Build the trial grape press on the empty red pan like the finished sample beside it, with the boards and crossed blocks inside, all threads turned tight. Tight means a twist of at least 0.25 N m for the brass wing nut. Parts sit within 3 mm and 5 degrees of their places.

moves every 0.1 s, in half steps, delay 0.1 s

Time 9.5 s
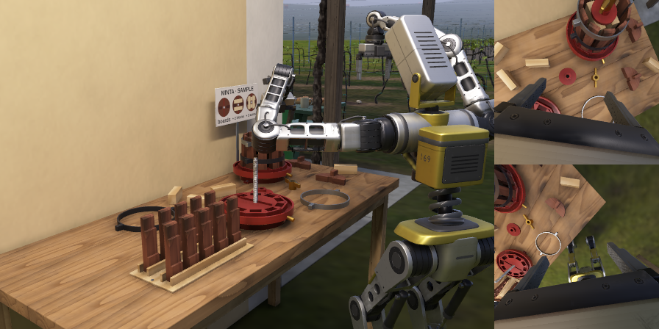C515 R618545716500600500595500531110e672515677 L522584686487590542595500531110e515577607

R502498496 B528501525
L503498499 B515501513
R502498497 B504500506
B499500508
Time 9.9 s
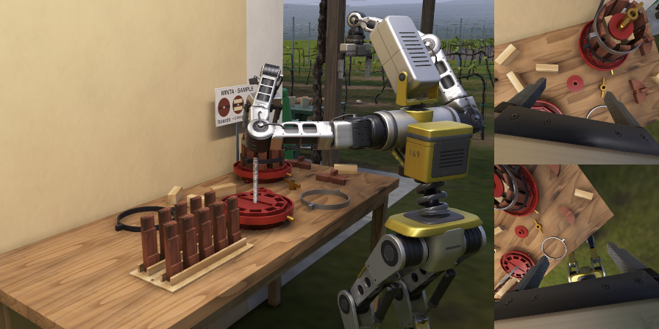C515 R604545727500600500592500538110e662515692 L511585689483590540592500539110e511577609

B498500517
B500500527
L498500499 B501500536
B501500545
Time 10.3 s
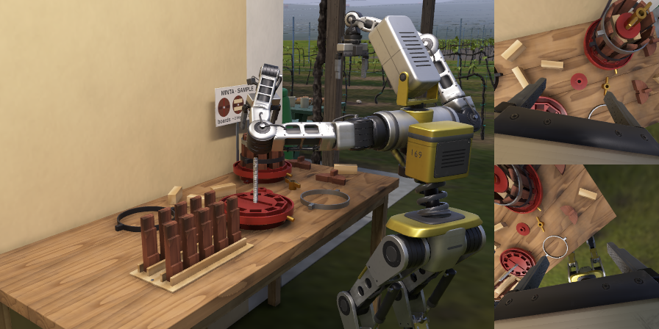C515 R600544724500600500590500543110e660515692 L509584682481590539590500543110e512577602

B500500552
L500500497 B500500559
R498500499 B500500565
B500500570
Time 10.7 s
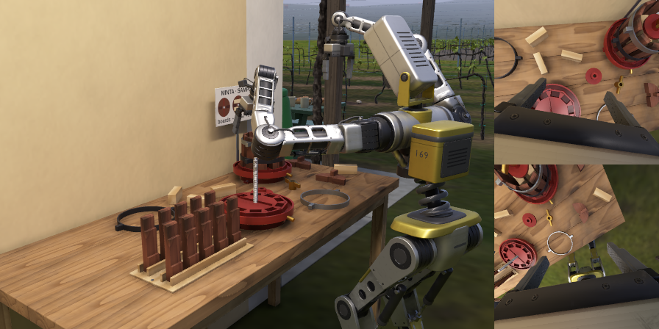C515 R585544716500600500583500556110e649515694 L501584660475590536582500557110e517577582

B500500574
B500500577
L499500498 B500500579
B500500580
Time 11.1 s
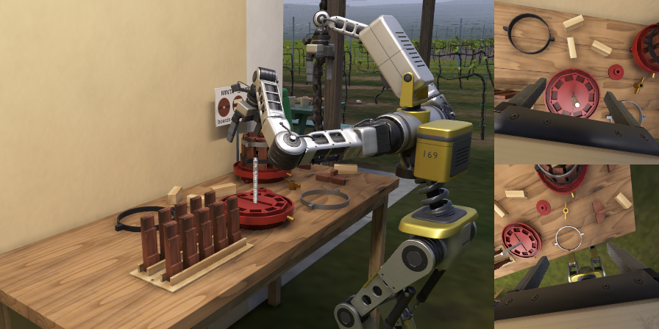C515 R566544701500600500568500573110e633515694 L497584628468590530568500574110e530577555

B500500580
B500500579
B500500577
B500500573
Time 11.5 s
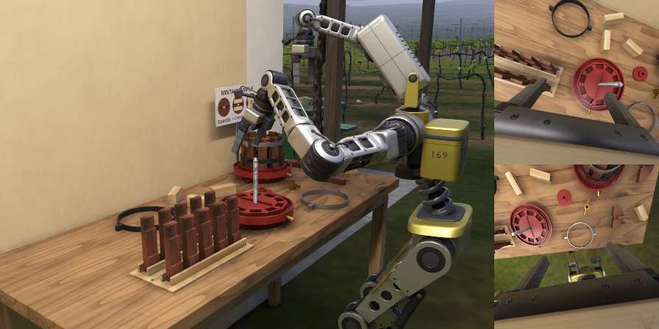C515 R550544681500600500548500588110e616515690 L500584593462590521548500588110e550577530

B500500568
L501500502 B500500563
B500500557
B500500549
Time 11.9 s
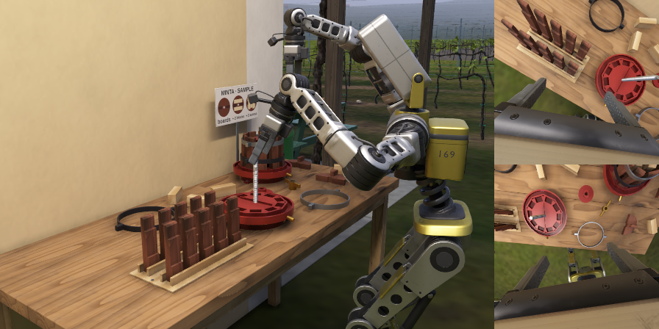C515 R540544660500600500529500596110e603515683 L511584564458590512528500596110e572577513

B500500541
B500500533
R500500502 L500500502 B500500524
L498500502 B500500515
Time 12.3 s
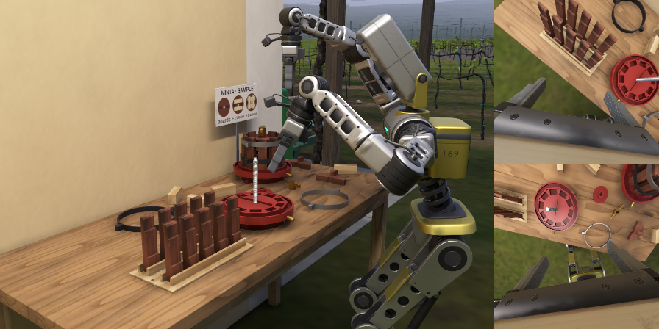C515 R536544647500600500516500599110e596515678 L520584547457590507515500599110e588577505

L498500504
R500500502
hold
hold
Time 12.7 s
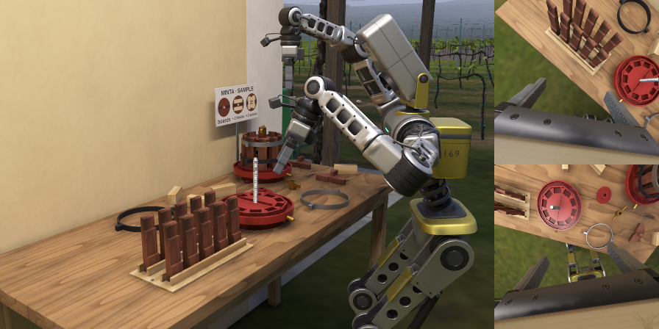C515 R536544644500600500513500599110e594515677 L522584545457590506512500599110e590577504

hold
E497501
E481505
E452513
E421520
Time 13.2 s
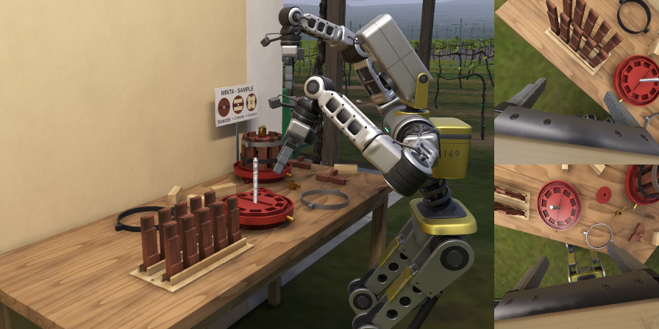C515 R536544644500600500513500599110e595515677 L522584545457590506512500599110e590577504

E401525
E401525
E422520
hold
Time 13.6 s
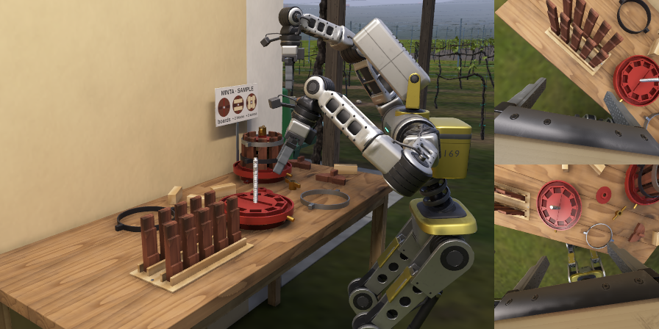C515 R536544644500600500513500599110e595515677 L522584545457590506512500599110e590577504

hold
hold
hold
hold
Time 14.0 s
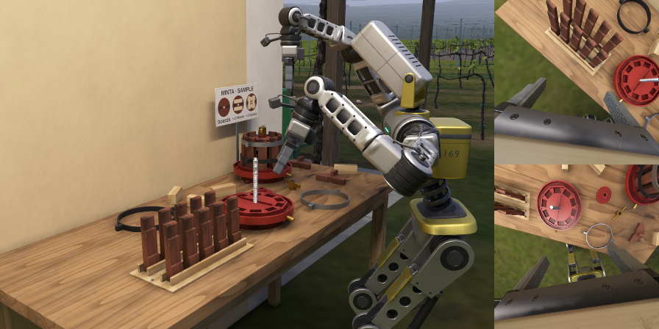C515 R536544644500600500513500599110e595515677 L522584545457590506512500599110e590577504

hold
hold
R504512521500508500500
R508524544500516500460e512490558
R513538572500526500460e512498596
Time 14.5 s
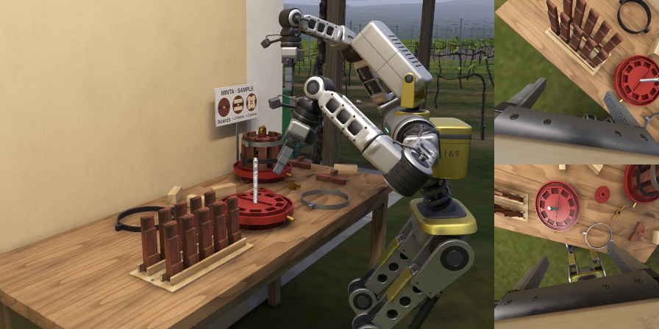C515 R536546647500600500517500598108e595514679 L522584544457590506512500599110e590577504

R516550591500534500460e512510619
R517556600500538500472e516520622
R518558602500540500500e521526611
R519558603500540500500e524534605
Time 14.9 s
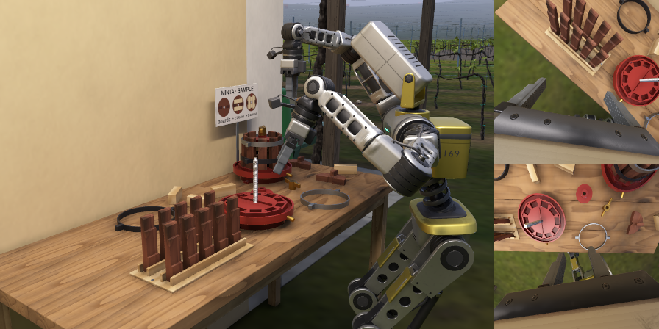C515 R540557667500600500542500591042e598516703 L522584545457590506512500599110e590577504

R519558603500540500500e526540597
R519558603500540500500e527548591
R519560603500540500500e531550582
R518560606500540500500e531556577
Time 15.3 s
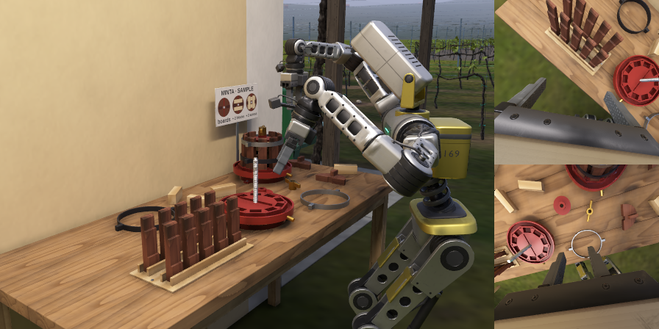C515 R544570690500600500567501574042e604525725 L522584545457590506512500599110e590577504

R518558606502540499500e534558571
R519558603502540499500e535564565
R519558603500540500500
R519558603500540500500e537566550
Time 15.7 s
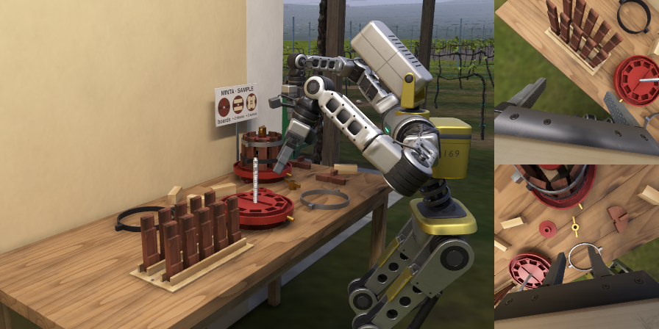C515 R548584713500600500587500550042e612538741 L522584545457590506512500599110e590577504

R519558603500540500500e535564542
R517558604500540500500
R517558604502540499500e534560529
R519560603502538499500
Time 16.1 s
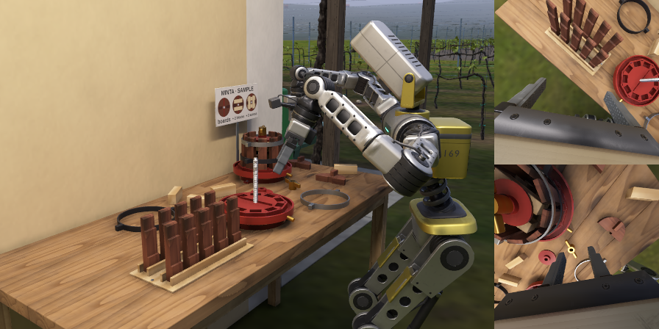C515 R552596736500600499598500521042e621552750 L522584545457590506512500599110e590577504

R519560603500538500500
R517558604500540500500
R517558604500540500500
R519558603502540499500e513532506
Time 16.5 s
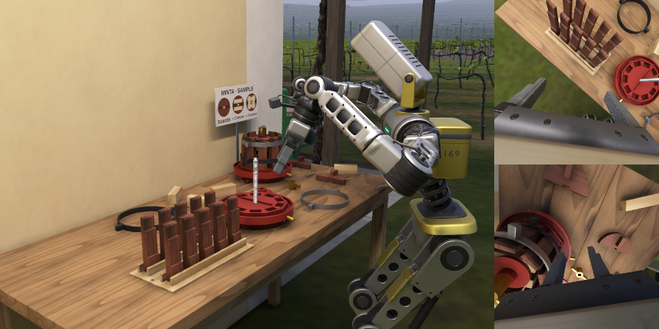C515 R556610759500600499600500491042e627563754 L522584545457590506512500599110e590577504

R519558603503540501500e503528505
R517558604501540502500e492516502
R516558603501538502500e484516500
R515556594502536499500
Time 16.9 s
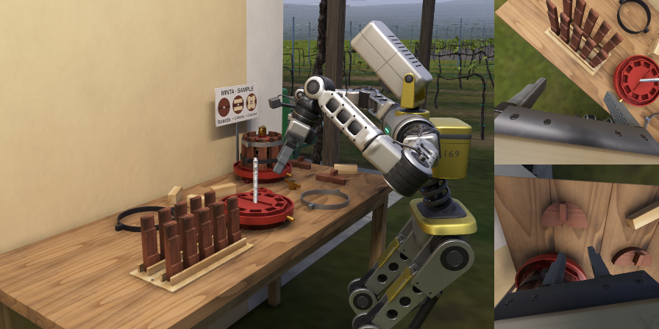C515 R560623782500600499592500461042e628568755 L522584545457590506512500599110e590577504

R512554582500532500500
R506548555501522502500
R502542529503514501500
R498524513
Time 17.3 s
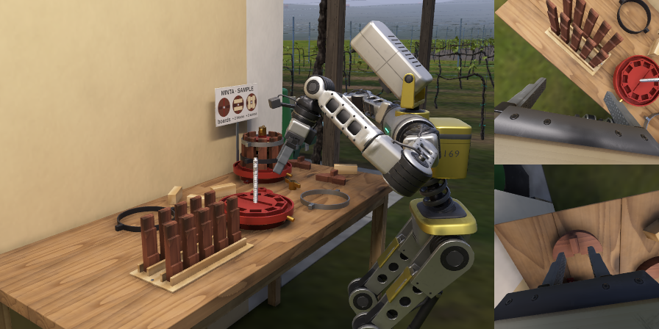C515 R563634797500600500582500443042e621571755 L522584545457590506512500599110e590577504

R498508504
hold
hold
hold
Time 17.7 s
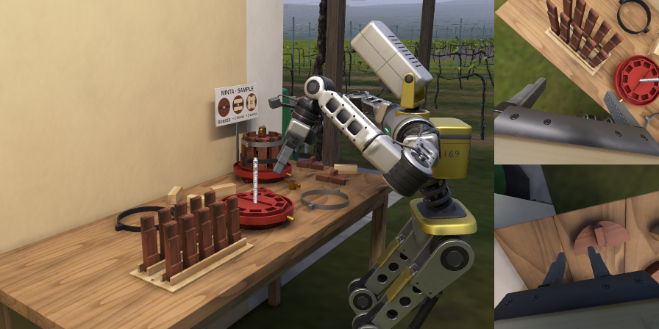C515 R563636798500600500581500441042e619572754 L522584545457590506512500599110e590577504

hold
R511494495498498501500
R524490490498496501500
R538488486500492500500
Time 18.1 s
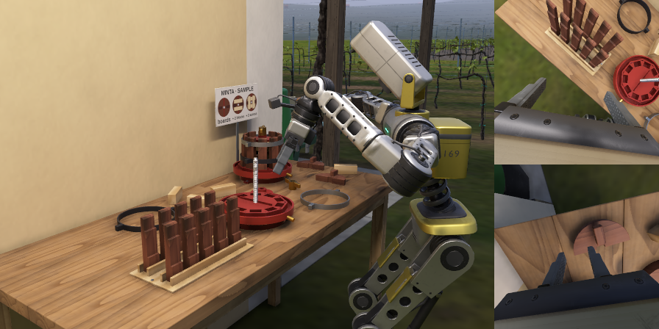C515 R564636798500600500582500442042e621572755 L521584545457590506512500599110e590577504

R543490486500490500500
R533502489500492500500
R519514493
R507512496
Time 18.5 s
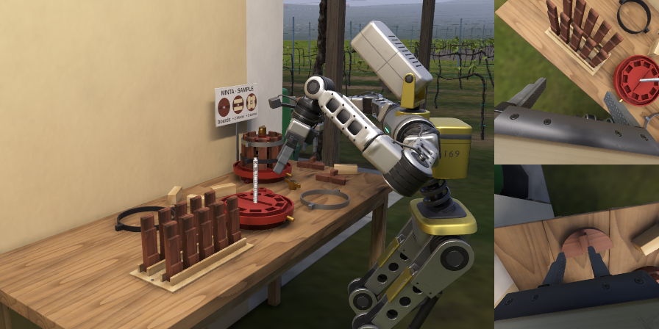C515 R572635795500600500585500447042e632574756 L522584545457590506512500599110e590577504

R503506498
hold
hold
hold
R509492499500498500500
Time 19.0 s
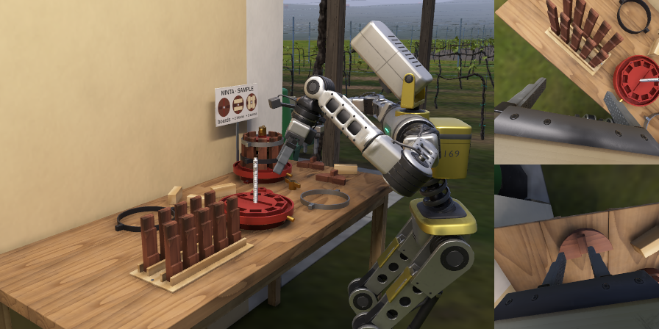C515 R573636795500600500585500447042e634575756 L522584545457590506512500599110e590577504

R518486496500496500500
R518496496500496500500
R514510496
R506510499500498500500
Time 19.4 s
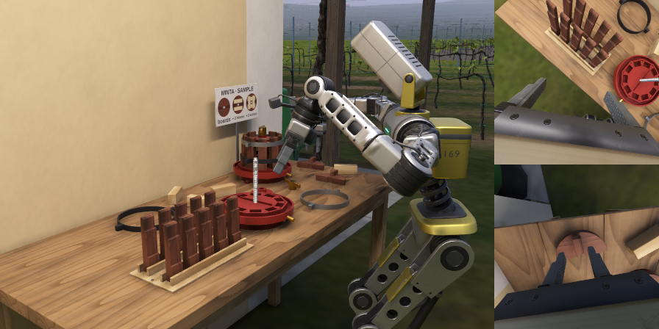C515 R576635794500600500586500449042e637576756 L522584545457590506512500599110e590577504

hold
R500500500
hold
hold
R500520500
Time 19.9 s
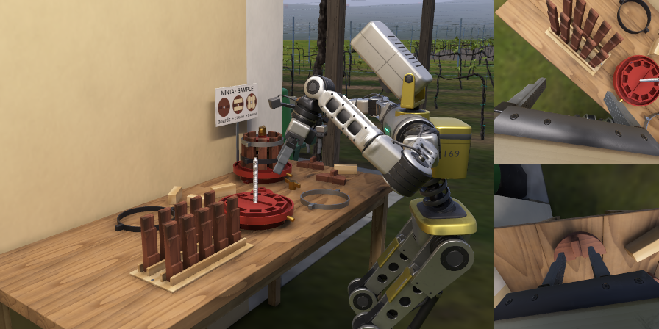C515 R576636794500600500587500450042e638577756 L522584545457590506512500599110e590577504

R500540500
R500546500
R500542500
R500528500500500500500
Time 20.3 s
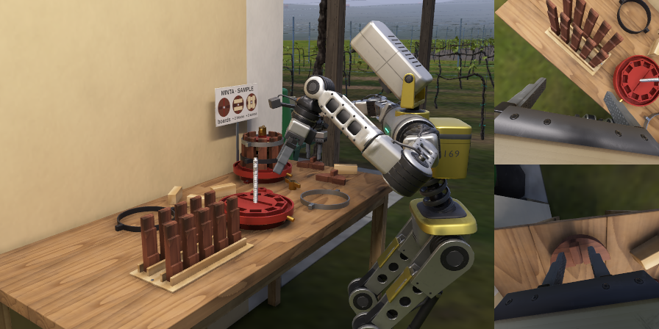C515 R576644794500600500587500450042e637577756 L522584545457590506512500599110e590577504

R498512501500500500460
R500502500500500500460
R500500500500500500476
hold
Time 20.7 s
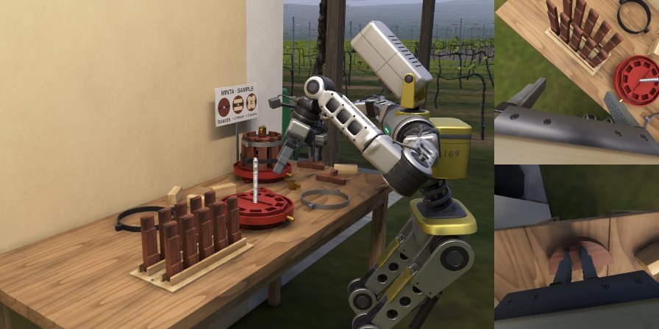C515 R576647794500600500587500450017e636577756 L522584545457590506512500599110e590577504

R500496500
R500478500
R500456496
R499440479
R500434458500502500500
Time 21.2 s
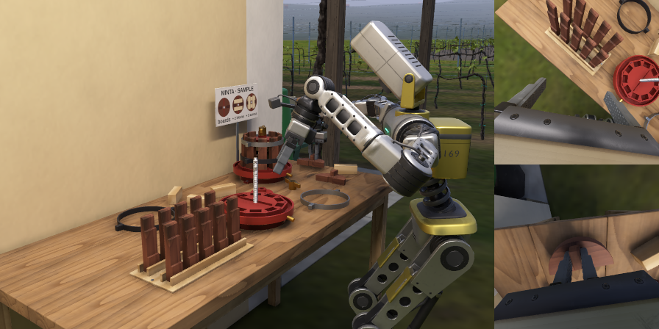C515 R576642793500600500587500450017e638577756 L522584545457590506512500599110e590577504

R498446424
R496466397499502498500
R496482385499502498500
R497492380498502501500
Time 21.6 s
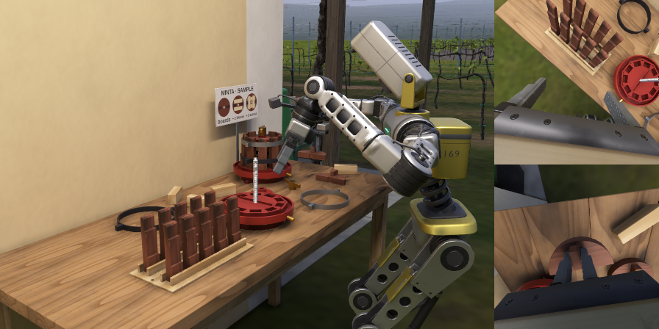C515 R576631778500600500586500449017e644579756 L522584545457590506512500599110e590577504

R498496377498504501500
R495494377
R492494379497502499500
R489496378497502499500
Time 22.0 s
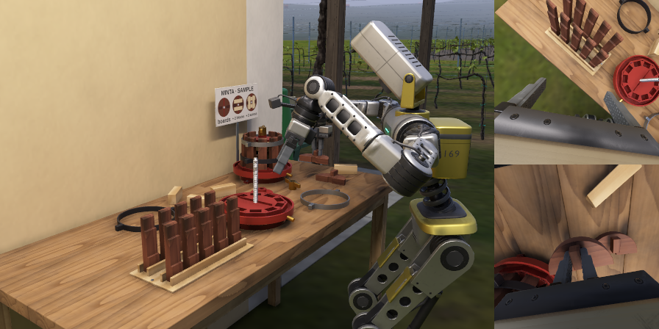C515 R575629752500600501585501447017e647580755 L522584545457590505512500599110e590577504

R480496379497502499500
R470496382497502499500
R459496387e409458497
R450496388497502499500e391448487
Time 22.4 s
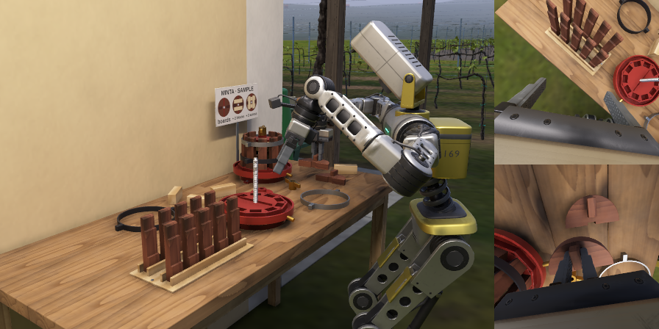C515 R571628726500600500584500446017e636576756 L522584545457590505512500599110e590577504

R442494393e384446475
R437494398500502500500
R434492400500504500500
R433494398
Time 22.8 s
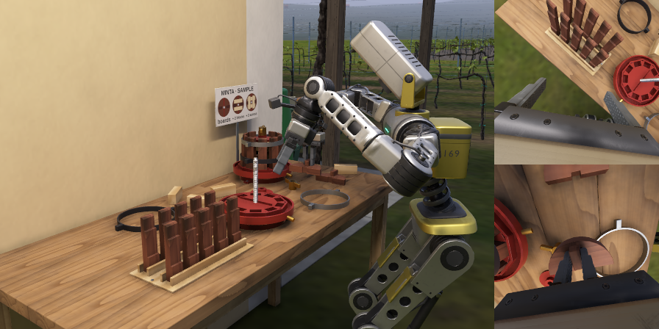C515 R559627703500600500583500445017e612565751 L522584545457590505512500599110e590577504

R431494399498502501500
R431494399498502501500
R431494399498502501500e412484418
R431494399498502501500e420488411
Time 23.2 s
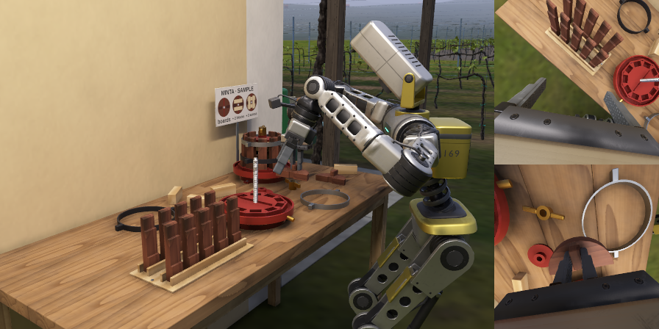C515 R544625681501600500582500443017e588560737 L522584545457590505512500599110e590577504

R431494402498502501500e429494407
R431494402498502501500
R434496404498502501500
R439498411
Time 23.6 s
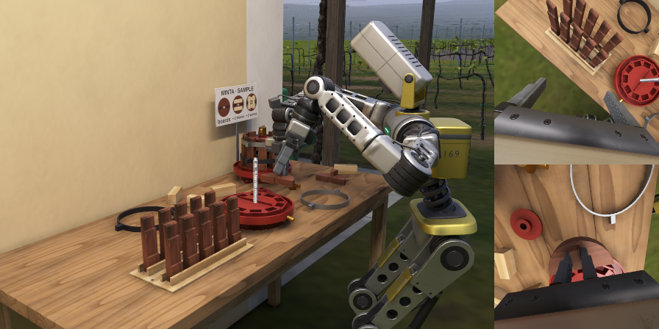C515 R530624659501600500581499442017e572558716 L522584545457590505512500599110e590577504

R447506425501502502500
R456512440
R468518459
R476518472498500501500
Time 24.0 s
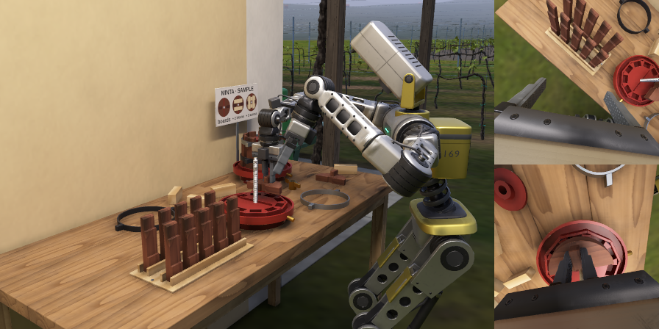C515 R518625642501600500580500440017e564562697 L522584545457590505512500599110e590577504

R486512485
R491506494
hold
hold
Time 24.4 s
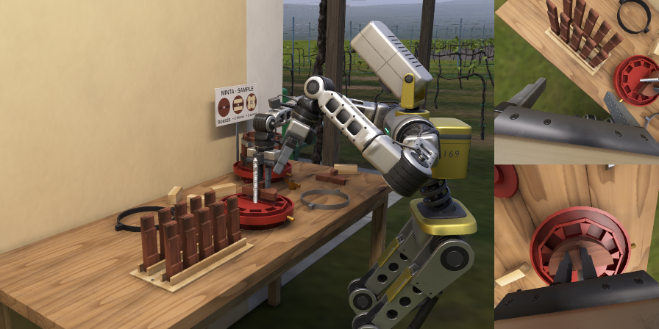C515 R515628638500600500580500440017e563564691 L522584545457590506512500599110e590577504

hold
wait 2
R498504497
R496510493
R499516494
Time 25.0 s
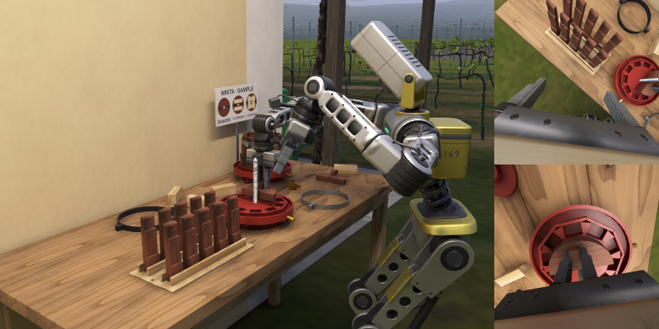C515 R514629638500600500580500440017e563565691 L522584545457590506512500599110e590577504

R499516498
hold
hold
R500500500
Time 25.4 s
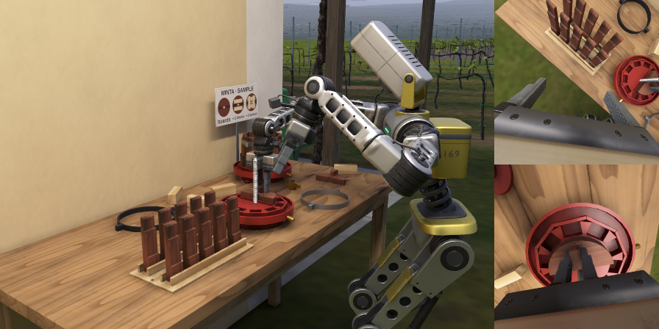C515 R514632637500600500580500440017e562566690 L522584545457590506512500599110e590577504

hold
R500500500500500500513
hold
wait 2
R500496500
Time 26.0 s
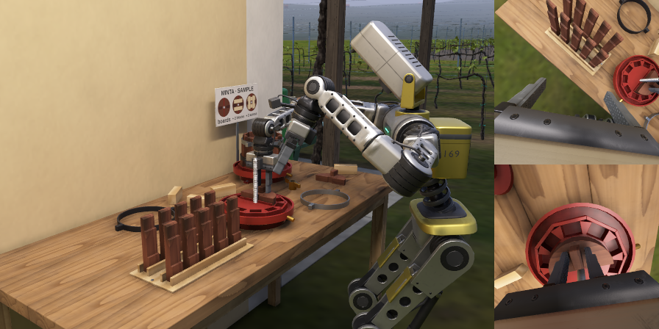C515 R514632637500600500580500440030e562566690 L522584545457590506512500599110e590577504

R500478500
R501456502500504500500
R511444514502516499500
R526450531505530497500
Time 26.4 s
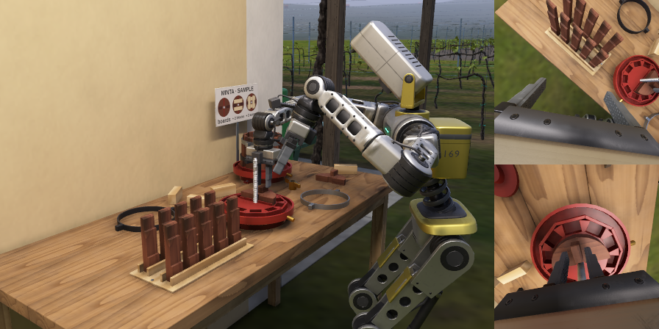C515 R515625638500600500579500438030e563564690 L522584545457590506512500599110e590577504

R546472561506554494500
R567496586507574489500e529470586
R578508597506584487500e538476596
R583512597505586485500e547484600
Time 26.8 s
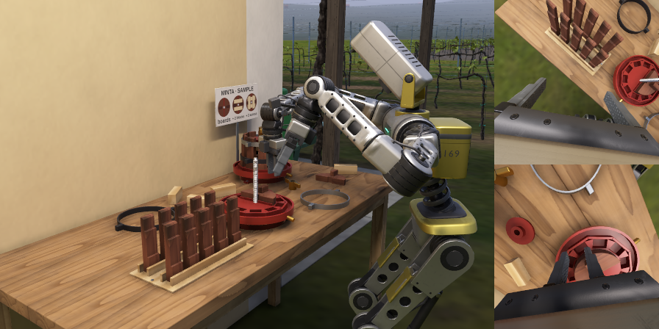C515 R526620652507600503544500410030e567557703 L522584545457590506512500599110e590577504

R583514597502588485500e557490601
R580512596500588484512
R580512596497588483500
R580512596495588484500
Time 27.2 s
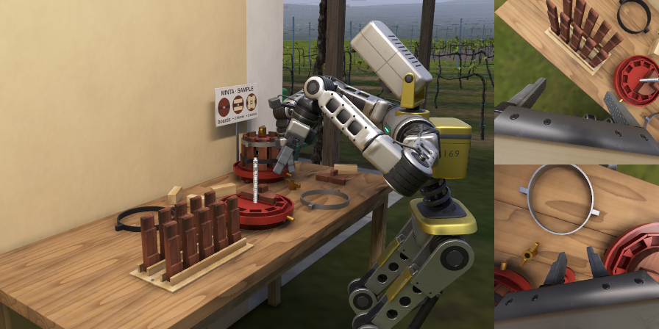C515 R544623673517598496479499402042e580554725 L522584545457590506512500599110e590577504

R579512595493588485500
R578512593492588486500
R575512592490588487500
R572512594488586491500
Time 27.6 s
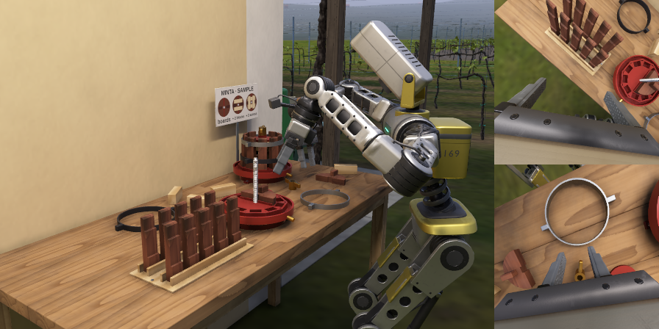C515 R561625694518596477423499436042e604560747 L522584545457590506512500599110e590577504

R571512593487584494500
R570512591485584495500
R566512593486586497500
R567512598487586498500
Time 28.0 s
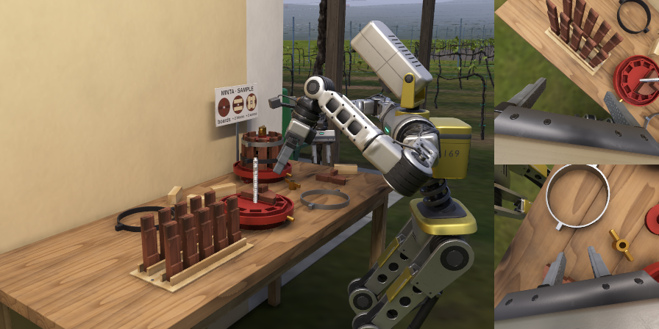C515 R576627714501592460400499496042e640577756 L522584545457590506512500599110e590577504

R563514595487582501500
R558518587488574503500e613566436
R542526566492556502500e577546446
R525532541497534502500e546524465
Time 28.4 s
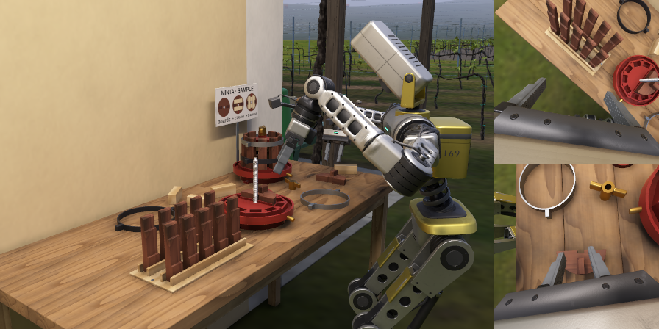C515 R589631733475587458414500552042e670595745 L522584545457590506512500599110e590577504

R513524520500516500500e522510482
hold
hold
hold
R498500501500500500500
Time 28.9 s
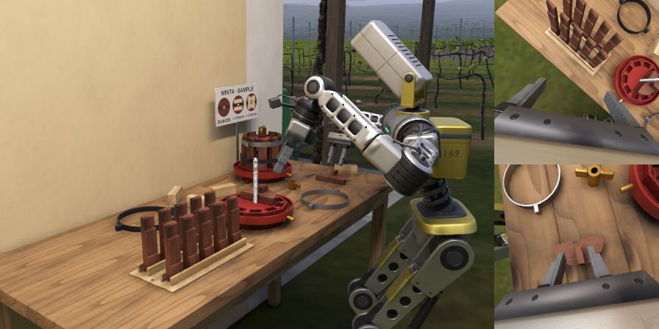C515 R591635736470587460421500561042e677599740 L522584545457590506512500599110e590577504

hold
R500500500
hold
R500502500
R499518498
R496536498
